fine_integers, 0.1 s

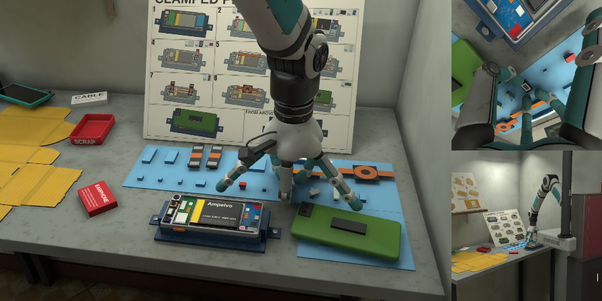R 632 -128 9, 0 0 -100, 98 18 0, 29, tips 0 -23 133, 113 -37 129, 13 18 132, -14 19 132, -113 -37 129. Base. Camera 81 -281 485, 74 37 -57, 42 -91 -4
63190,-12807,945,20138,24104,13,2937,0,-2257,13276,11279,-3684,12891,1291,1808,13224,-1370,1882,13245,-11332,-3691,12869,0,0,0

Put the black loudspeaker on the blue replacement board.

63190,-12804,970,20137,24104,10,1925,0,-1684,13270,11285,-3625,12901,1000,1417,13225,-1078,1491,13246,-11351,-3706,12864,-1,-1,0
